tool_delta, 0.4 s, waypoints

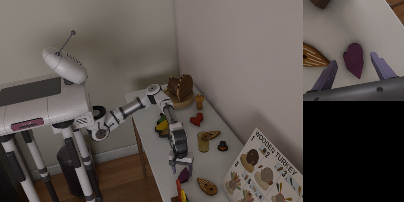R 23 1090 1076, 0 100 0, -95 0 31, 71. Base. Camera 1144, -6 52 85, 99 12 0

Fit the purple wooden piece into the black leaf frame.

R502499519501500500500 B500500500
